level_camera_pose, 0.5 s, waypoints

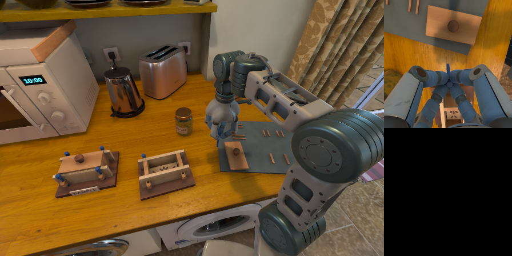R 102 453 425, 1 100 0, -52 0 -85, 8, tips 0 -12 156, 15 0 156, 0 15 156, -11 0 156. Base. Head 21 45. Camera 623, 0 71 71, 100 0 0
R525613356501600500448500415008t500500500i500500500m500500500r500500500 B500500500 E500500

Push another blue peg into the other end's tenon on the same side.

R484614355500600500476500403000t500519488i467501476m501467476r532501476
